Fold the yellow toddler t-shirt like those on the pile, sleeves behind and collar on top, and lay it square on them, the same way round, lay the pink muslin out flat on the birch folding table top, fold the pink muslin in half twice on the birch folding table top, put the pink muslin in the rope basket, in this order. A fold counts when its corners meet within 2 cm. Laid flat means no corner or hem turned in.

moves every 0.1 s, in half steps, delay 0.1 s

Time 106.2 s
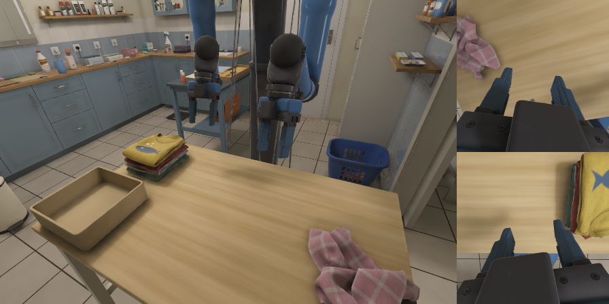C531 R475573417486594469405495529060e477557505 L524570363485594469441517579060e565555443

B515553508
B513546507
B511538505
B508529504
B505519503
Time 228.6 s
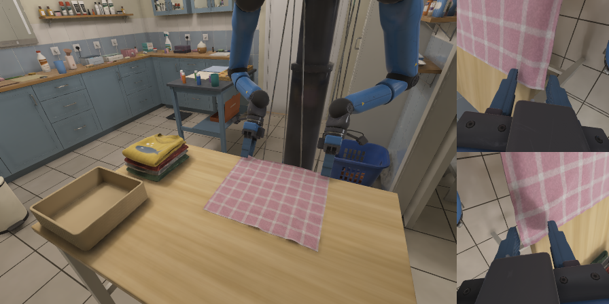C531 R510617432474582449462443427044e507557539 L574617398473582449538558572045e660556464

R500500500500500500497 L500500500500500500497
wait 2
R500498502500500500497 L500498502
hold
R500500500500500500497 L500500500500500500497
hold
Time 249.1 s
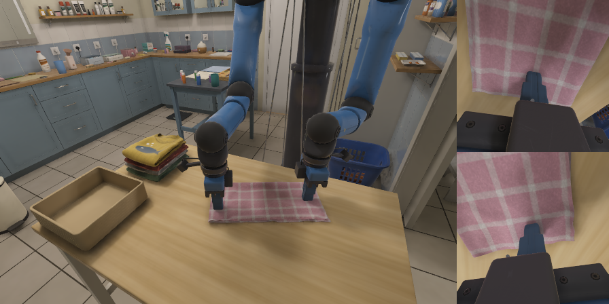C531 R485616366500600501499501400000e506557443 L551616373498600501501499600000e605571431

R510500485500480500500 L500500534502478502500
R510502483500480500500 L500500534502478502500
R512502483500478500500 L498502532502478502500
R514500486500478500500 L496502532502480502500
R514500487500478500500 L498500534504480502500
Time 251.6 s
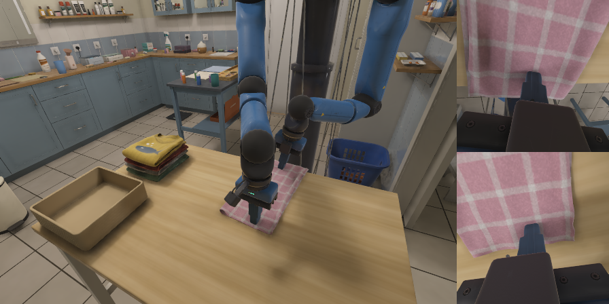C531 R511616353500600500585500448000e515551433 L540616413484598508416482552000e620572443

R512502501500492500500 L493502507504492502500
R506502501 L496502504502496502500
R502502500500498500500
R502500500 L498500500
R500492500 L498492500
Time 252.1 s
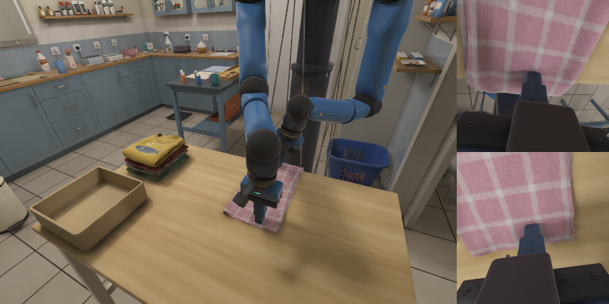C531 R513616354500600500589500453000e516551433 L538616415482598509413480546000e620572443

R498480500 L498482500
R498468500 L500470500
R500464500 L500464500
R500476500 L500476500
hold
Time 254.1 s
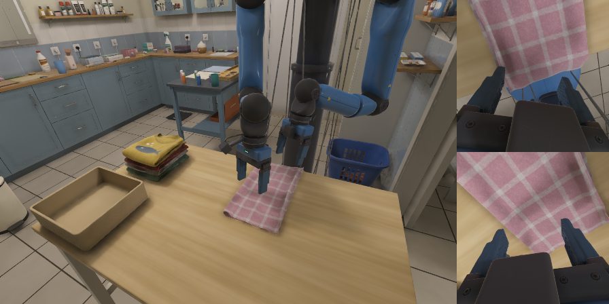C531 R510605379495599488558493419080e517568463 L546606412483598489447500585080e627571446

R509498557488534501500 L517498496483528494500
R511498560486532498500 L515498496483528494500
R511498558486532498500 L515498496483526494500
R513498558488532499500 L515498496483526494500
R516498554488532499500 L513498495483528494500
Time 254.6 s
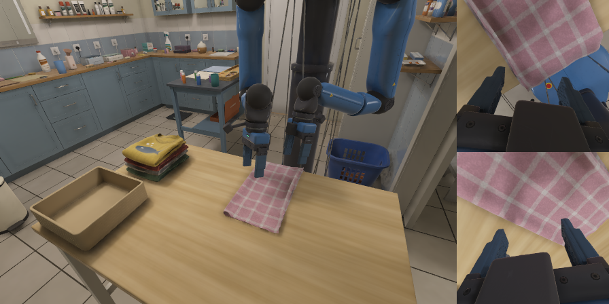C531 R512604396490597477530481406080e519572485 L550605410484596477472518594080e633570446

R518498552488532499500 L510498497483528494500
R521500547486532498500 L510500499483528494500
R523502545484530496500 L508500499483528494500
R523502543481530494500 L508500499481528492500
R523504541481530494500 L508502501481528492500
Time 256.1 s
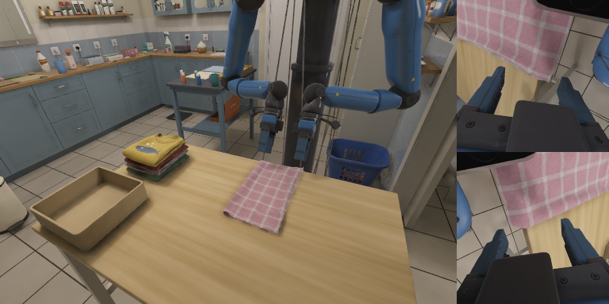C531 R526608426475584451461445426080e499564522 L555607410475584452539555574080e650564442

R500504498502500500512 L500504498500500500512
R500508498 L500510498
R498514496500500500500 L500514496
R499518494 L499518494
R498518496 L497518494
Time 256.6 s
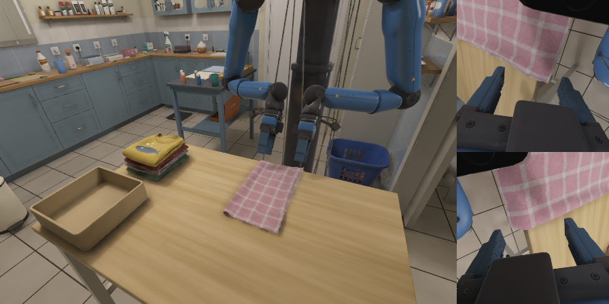C531 R526609425475584452461446426092e500564522 L555609410475584452539555574088e650564442

R496518496 L496518496
R497518494 L496518496
R497518494 L497518494
R495516491 L497518492
R495516491 L495516489
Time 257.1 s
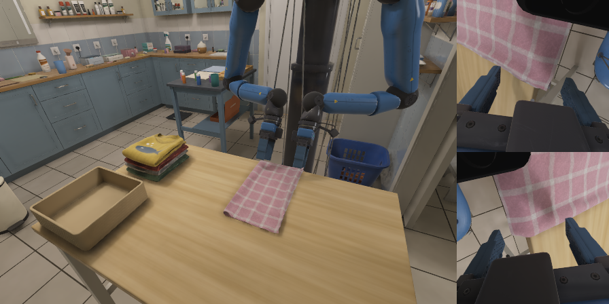C531 R525615424475584452461446426092e501565522 L554615408475584452539555574092e649565444

R493514489 L493514489
R493512487 L493512487
R492510483 L492508485
R490506483 L490506483
R491502487 L494502485
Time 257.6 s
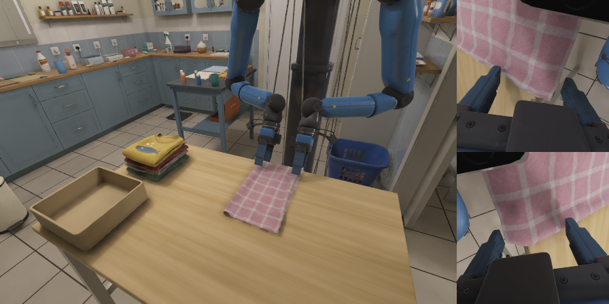C531 R523619420475584452461446426092e505566521 L553618405475584452539555574092e647566446

R497498492 L495498491
R500488498 L498488498
R502480502 L502480502
R502478502 L502478504
R500478502 L500478502
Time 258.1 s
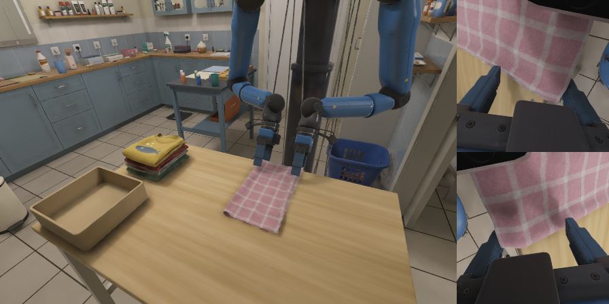C531 R523617418475584452461446426092e506566520 L552617403475584452539555574092e645566447

R498478498 L498478498
R498480496 L498480496
R498484496 L498484496
R498490496 L498488496
hold
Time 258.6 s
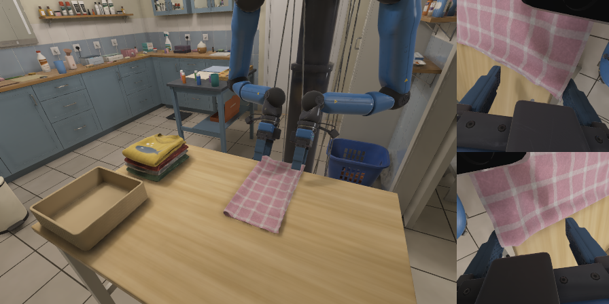C531 R522611418475584452461446426092e507566520 L552611403475584452539555574092e645566447

R500498500
hold
hold
R503500506500500500460 L503500506500500500460
R507502511500500500460 L505502511500500500460
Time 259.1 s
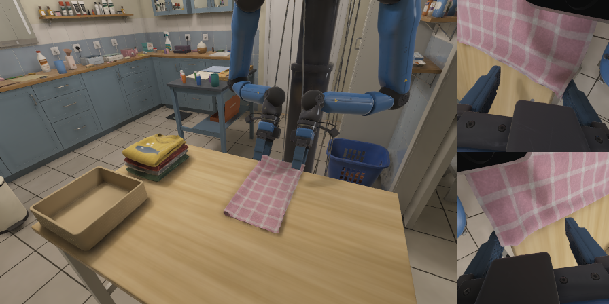C531 R522611418475584452461446426092e507566520 L551611402475584452539555574092e645566447

R507502513500500500460 L507502513500500500460
R506504515 L508504515500500500460
R506506515 L508506515500500500460
R507508513500500500460 L508508515500500500460
R509508513500500500460 L507508513500500500460
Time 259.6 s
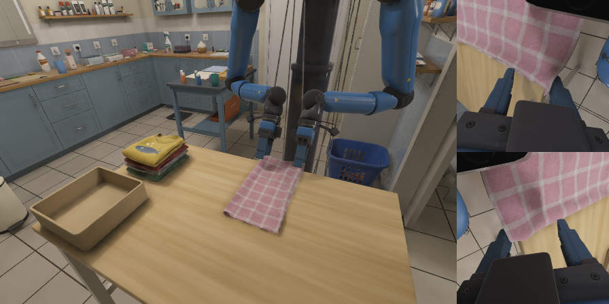C531 R524612421475584452461446426063e504565521 L553612406475584451539555574052e647565445

R508508515500500500460 L507508513502500500461
R506510515500500500466 L509510513
R507508513 L507510513500500500500
R505504507
L502500502
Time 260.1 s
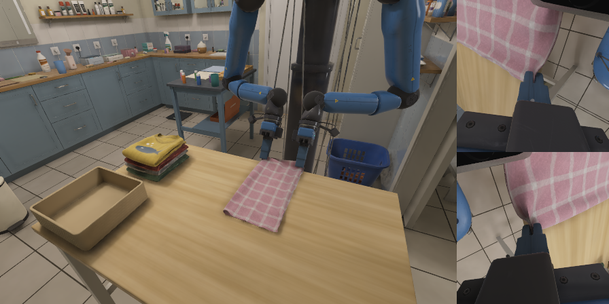C531 R526614425474584452461445426003e500564522 L555614409475584452539554574003e650564443

R500500500
hold
hold
R498492496 L496492496
R495480491 L495480491
R492470485 L492470485
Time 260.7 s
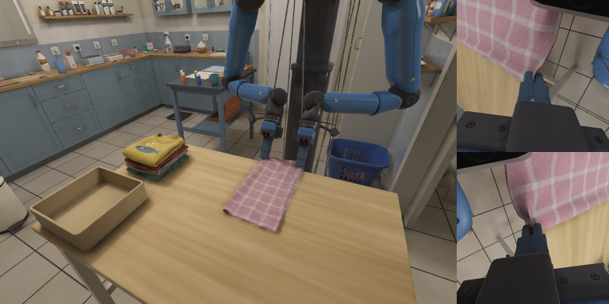C531 R526614425475584452461445426003e500564522 L555614409475584452539554574003e650564443

R488464480 L490464481
R486462478 L488462479
R489462477 L487462476
R487462474502500500500 L485462474
R485464472502500498500 L485464472502500498500
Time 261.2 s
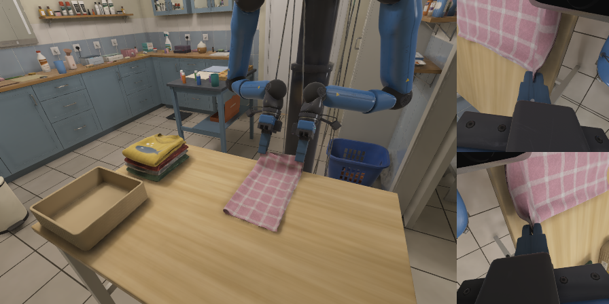C531 R523604420475584452461446426003e505566520 L552604404474584452539554574003e645566446

R485464472502500498500 L485466472
R485466472504500498500 L485466472502500498500
R483468472504500498500 L485466472504500496500
R483468470504502498500 L483468470506500497500
R484470468506502499500 L481472470506498497500
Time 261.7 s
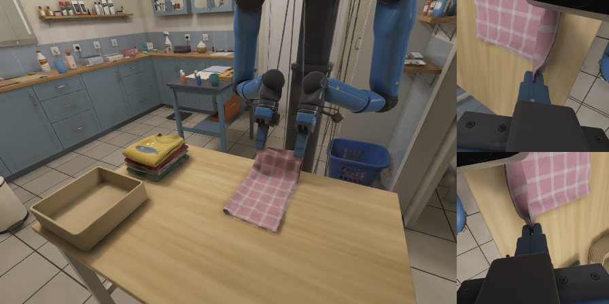C531 R519595412476586454460449424003e513569512 L548594396476586455540551576003e634569447

R482474468506500497500 L482474468504498496500
R482478468509500495500 L482478466507500495500
R482482468511500495500 L482482466509500495500
R480484463511500495500 L482484466511500495500
R480486461511500493500 L480486465513500493500
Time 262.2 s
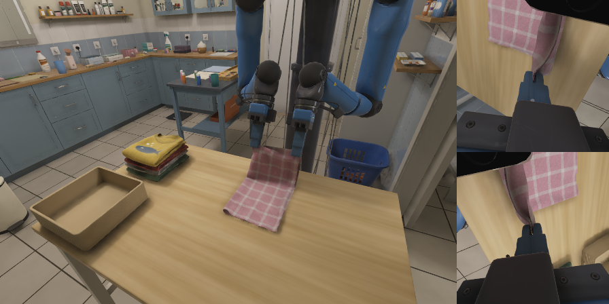C531 R514588403479590461458456421003e518572496 L543588387479589460542545579003e619572443

R480490463513500493500 L478490463513500493500
R480496463513500493500 L478494461513500493500
R478500463513500493500 L480500461513500493500
R478504463513500493500 L480504463513500491500
R480508461513500493500 L480508463513500491500
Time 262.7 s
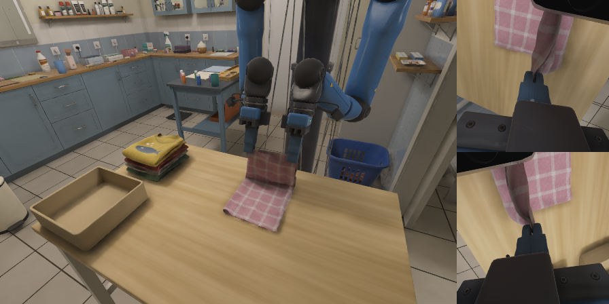C531 R508586392485595472456468416003e518571478 L538586377485595472544532584003e603571433

R480510463515500494500 L480510463513500493500
R482512466515500492500 L482512466515500494500
R482514466515500492500 L482514466515500492500
R484518468515500492500 L482518468515500492500
R483522470515502492500 L483524470515500492500
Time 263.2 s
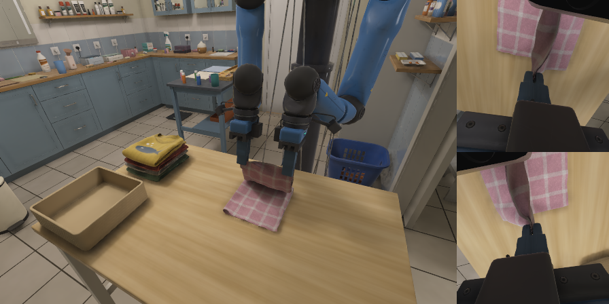C531 R503589382492599486454484413003e515567462 L532589367492599485546517587003e592567422

R483526472515502492500 L485526472515500492500
R485528472515500492500 L485528472515500492500
R485530472515500492500 L485530472517500492500
R485530472515500492500 L485530474517500492500
R487532474517500490500 L485532476517500492500
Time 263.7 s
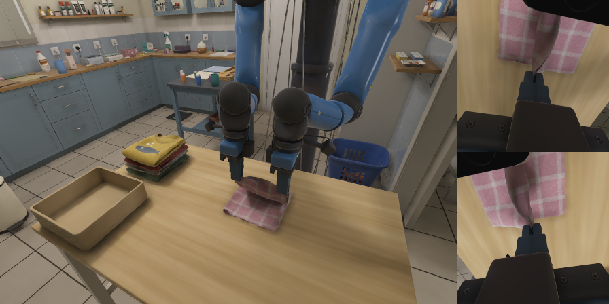C531 R498597374500600501453501412003e511561449 L528597359501600501547499588003e583561411

R489532477517500490500 L487532476517500492500
R488532479517500490500 L488532479517500490500
R488532480517500492500 L490532481517500490500
R490528485515500494500 L492528485513500493500
R495520491509500495500 L495520489511500495500
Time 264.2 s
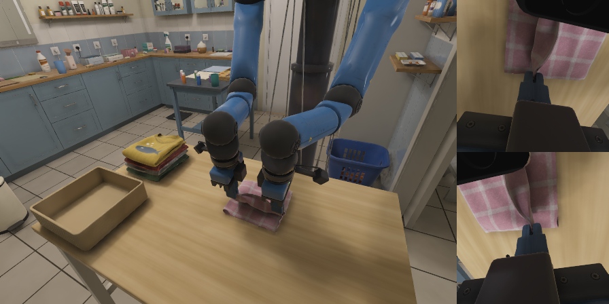C531 R495606368510598518454521414003e507552435 L524606352510598518546479586003e574551399

R498508496504500496500 L498508496
hold
L500498502
hold
hold
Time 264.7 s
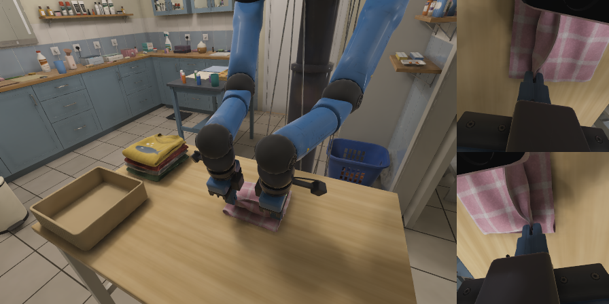C531 R494609366512597523455526415003e505548430 L524609351512597523545474585003e571547396

R498502500 L498502498
R498504500 L496504496
R496504498 L496506496
R496504498 L495508493
R496504498 L493510493
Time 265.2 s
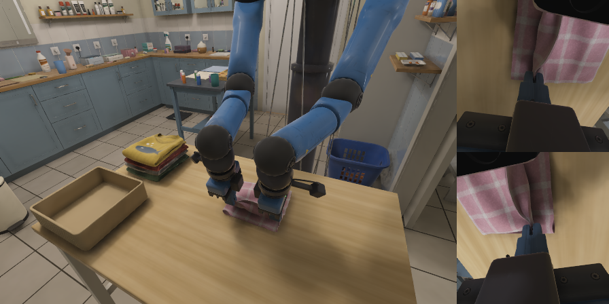C531 R494610366512597523455526415003e505547430 L523610350512597523545474585003e571546395

R496506498 L493508493
R496506498 L495508493
R498504498 L496506496
hold
hold
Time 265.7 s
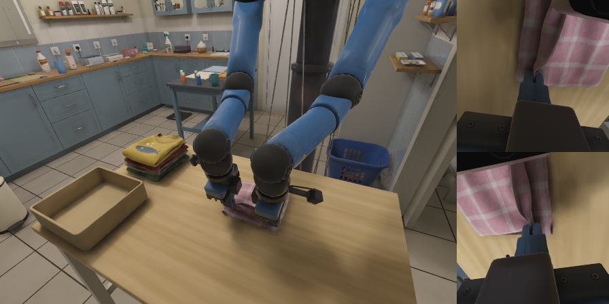C531 R493611365512597523455526415003e504546429 L521613348512597523545474585003e568543392

hold
hold
R498498500498500502523 L500498498498500502523
R498498498494500503500 L498498496496500504500
R498498496494500503500 L498498496494500503500
R498498496496500504500 L498498498494500503500
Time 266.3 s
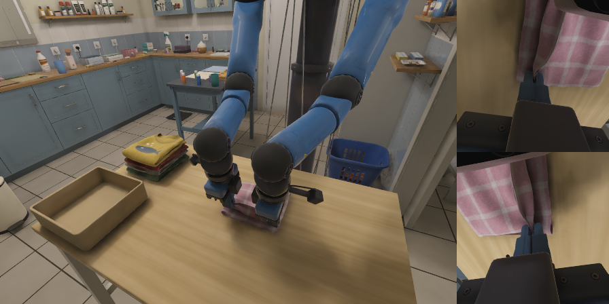C531 R493611365511597521454523414012e504547430 L521612348511597521546476586003e569544393

hold
R500500500498500500500
hold
hold
hold
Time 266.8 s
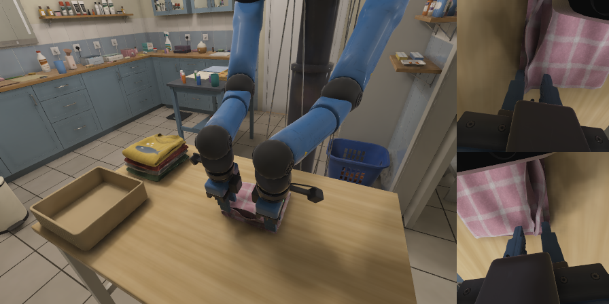C531 R492611364510598518454521414026e505548431 L521612347509598518546479586026e570546394

hold
R497498494498500502500 L497498494496500502500
R493498487493500505500 L493498487492500503500
R490494481489500507500 L490496483489500505500
R488488479485500506500 L490490481487500509500
R490482483485500506500 L492482485485500508500
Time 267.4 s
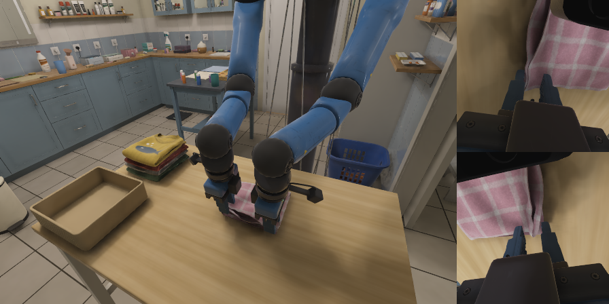C531 R491611362507599514454515413026e505548431 L519612345507599513546485587026e570546395

R495478491487500507500 L497478492487500507500
R498474498489500507500 L502474500489500505500
R501476506491500505500 L507474507491500505500
R503480510494500503500 L509476511493500505500
R502484514494500503500 L511480513494500503500
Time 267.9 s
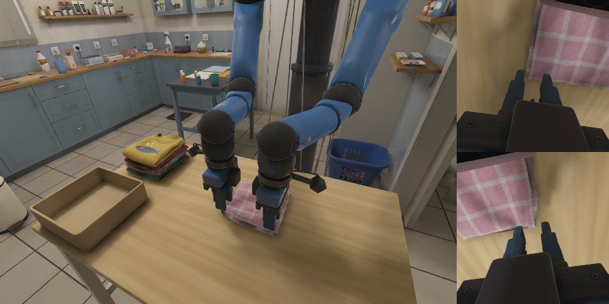C531 R490605359501600502453502412026e506553436 L519606343501600502547498588026e574551399

R504486517494500503500 L512484516496500502500
R506490521 L514486518496500502500
R506492519498500502500 L512490516
R504496515 L511494511498500500500
L505496507
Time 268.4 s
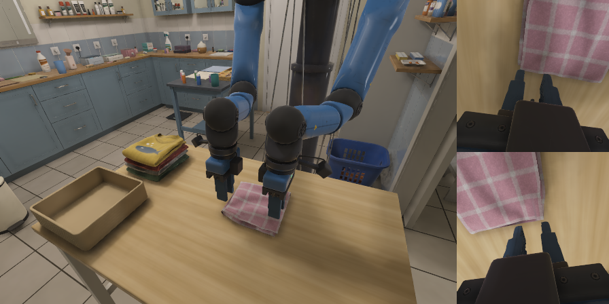C531 R491601364499600497453497412026e508557442 L522601347498600497547503588026e579557405

hold
hold
hold
R510498501500506500540 L508500499500500502540
R518500502500514500540 L519498496500500502540
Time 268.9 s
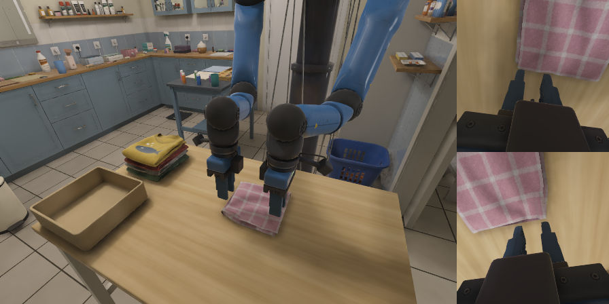C531 R491601365499600497453497412026e508558443 L523601348499600497547503588026e579557406

R528502503500522500540 L529498495498500502540
R534502504500528498540 L535496494498500502540
R534504506500532498540 L537498496498500500540
R534506504500532498530 L535498496498500500540
R532508504500532498500 L532500498498500500529
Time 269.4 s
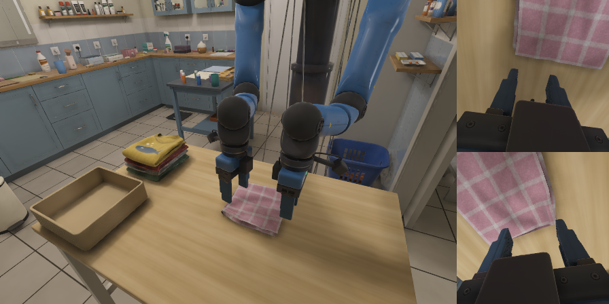C531 R498602366499600498435497424068e511559444 L530600347497600495547505588051e584560408

R530508504500532498500 L528500501498500502500
R530510504502532498500 L526500503498500502500
R532512504502530500500 L526500505498500502500
R532514504500530500500 L524502505496500502500
R528518503500532498500 L521504507
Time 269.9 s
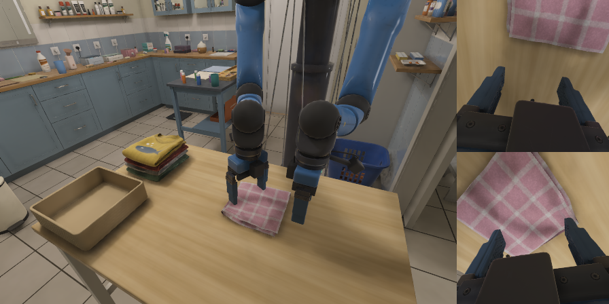C531 R507605367499600499415499447090e515560446 L538601347496600493547508588080e590563411

R522522505502530498500 L519504508498500500500
R516526504502526498500 L519504508498500502500
R508530501500516498500 L517502508498500502500
R504530500500506500500 L513502510498500500500
R502526502 L509502507498500500500
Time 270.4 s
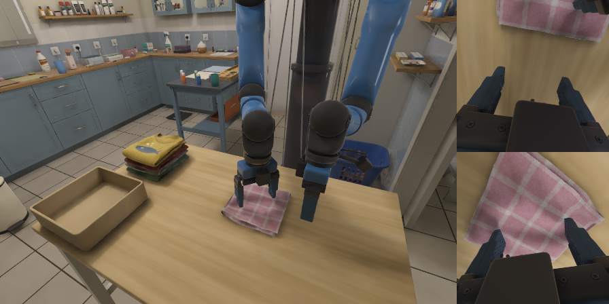C531 R512611367500600500405500470090e516560447 L544602349494599491547511588080e594566415

R502520502 L507502507
R500510500
hold
hold
hold
R502502502500496500500 L502500504498500502500
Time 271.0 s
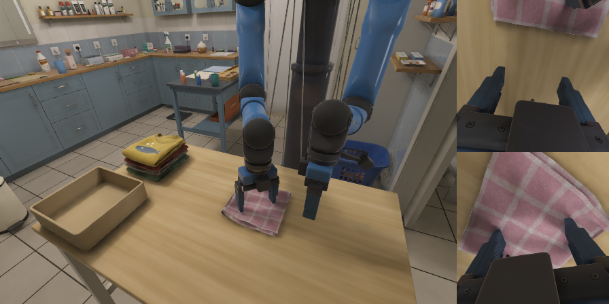C531 R512616368500600500404500471090e516561447 L545602351494599490547512588080e596567417

R503502506500492500500 L503500506
R507500511500488500500 L505500511
R509500513500484500500 L506500515498500502500
R510502517500480500500 L510500519496500502500
R510502521500476500500 L511500523496500502500
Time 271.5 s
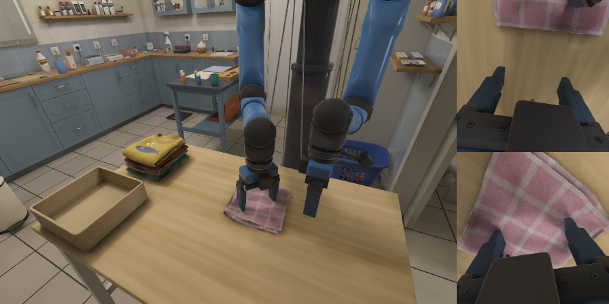C531 R514616369500600500407500462090e517562449 L546602353493599488546514588080e598568420

R512500521500474500500 L513500526496500502500
R513502524500474500500 L513500526496500502500
R513502524500472500500 L513500526496500504500
R512500521500472500500 L513502526
R513500524502472500500 L513502526496500502500
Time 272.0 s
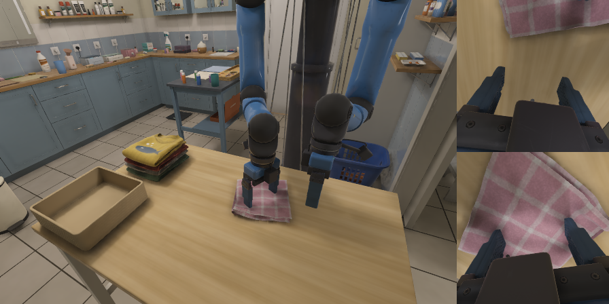C531 R517616375500600500419500441090e518564455 L550602360491598484546519587080e603570427

R513502524502472500500 L513500526496500502500
R512502521500472500500 L513500526496500502500
R512500521500472500500 L513500526496500504500
R513502524500472500500 L513500528496500504500
R513502524500472500500 L513500528496500502500
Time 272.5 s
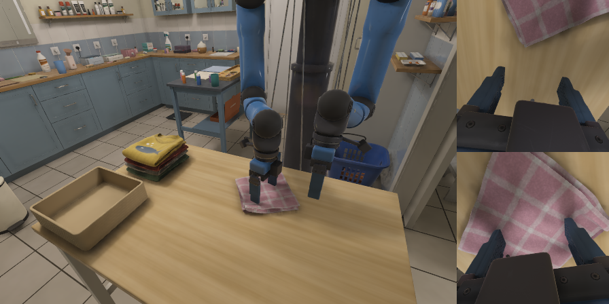C531 R520616381500600500438500422090e519567460 L553602367489597480546523586080e610572435

R513502524500472500500 L513502526496500502500
R513500524500472500500 L513502526496500502500
R512500521500472500500 L513500526496500502500
R512502521500472500500 L513500526496500504500
R514502522500472500500 L513500526
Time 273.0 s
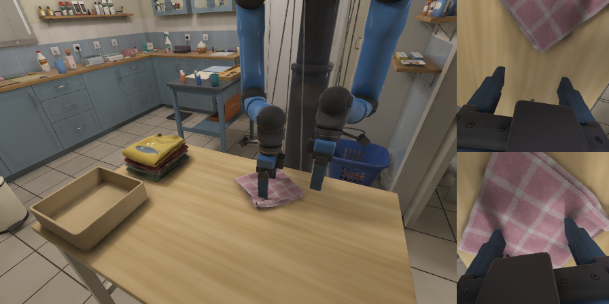C531 R524616387500600500461500408090e520569467 L557603374487596476545527585080e617572443

R513502524500472500500 L513500528496500502500
R511500523500474500500 L513502528496500502500
R511502523502472500500 L513500526496500504500
R514502522502472500500 L513500526496500504500
R514500522500472500500 L513500526496500502500
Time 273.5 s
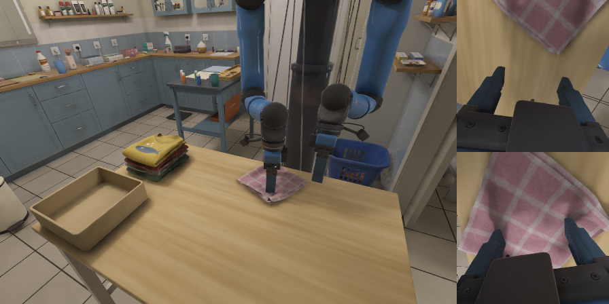C531 R527616394500600500487500401090e520570472 L561603381485595472544532584080e625571451

R513502524500472500500 L513502526496500502500
R513502524500472500500 L513502526496500504500
R512500521500474500500 L513500526496500504500
R512502521500474500500 L513500526496500502500
R510502517500478500500 L510500521498500502500
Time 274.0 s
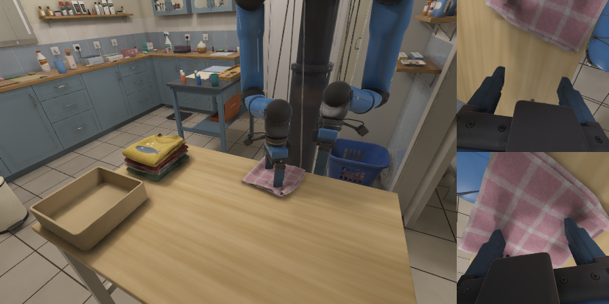C531 R531616400500600500513500401090e520571478 L564603389483593468543537582080e634568457

R508500515500482500500 L508500517498500502500
R505502511500486498500 L507500513
R503502506500492498500 L503500508
R502500504500496500500 L502500504
hold
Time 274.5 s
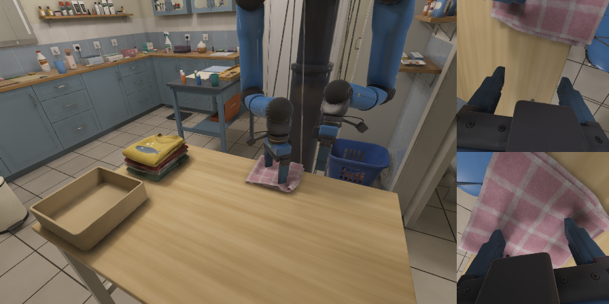C531 R533616403500600500529500404090e520571481 L566603393482592466543539582080e640566459

R500490500 L500500500
R500478500
R500464500
R500460500
R500474500
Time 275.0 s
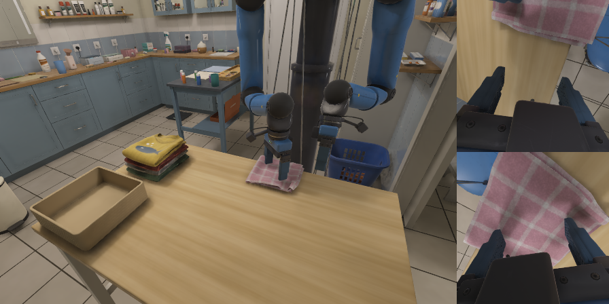C531 R533611404500600500530500405090e520571480 L566603393482592466543539582080e640566460

hold
hold
hold
R497496508496506502500 L499500506498500502512
R492492517492514503500 L496500514496500502500
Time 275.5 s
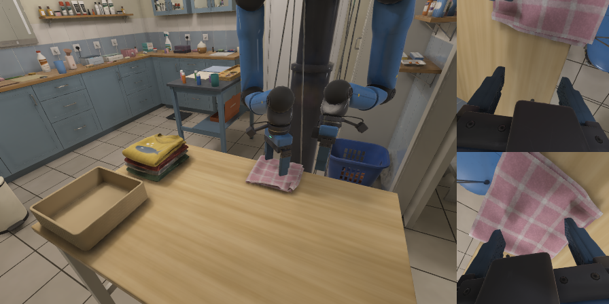C531 R533608404500600499529499404090e520571480 L566603393482592466543539582080e640566460

R489488527485520506500 L495498522496500502500
R486486535481526508500 L493498525496500504500
R485488539481528506500 L491500525496500504500
R486492537481530506500 L491500525496500504500
R488496533479530504500 L489500523494500503500
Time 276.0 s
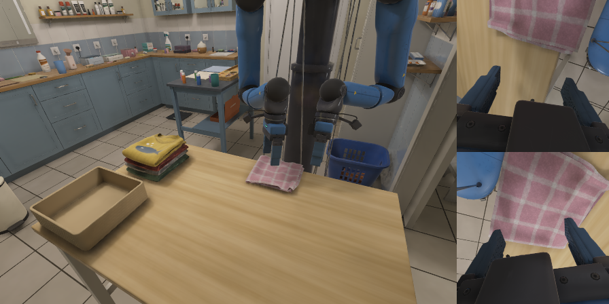C531 R529605412493599485507485401090e518572493 L565603399480590462542543580092e646564457

R488496533478528501500 L487500521494500503500
R488496533480528502500 L486502520496500502500
R488498531480528502500 L486502520496500502500
R493498527478528501500 L484504520496500504500
R495500526478528501500 L484506520494500503500
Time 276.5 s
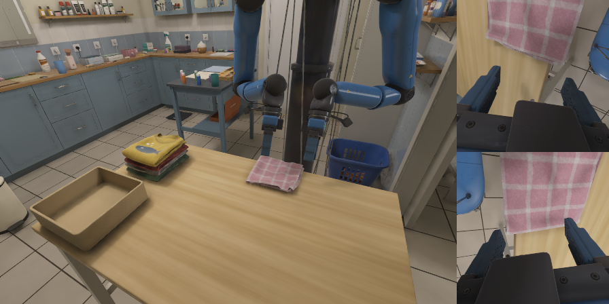C531 R526604421484594468481466408090e512569512 L561604405477587457541549577092e651564451

R497506522476526501500 L482510518494500503500
R500514516474524499500 L482512518494500503500
R501516512478518499500 L484512514496500504500
R501514508486512500500 L489510509498502502500
R500508502492506499500 L493506505498502502500
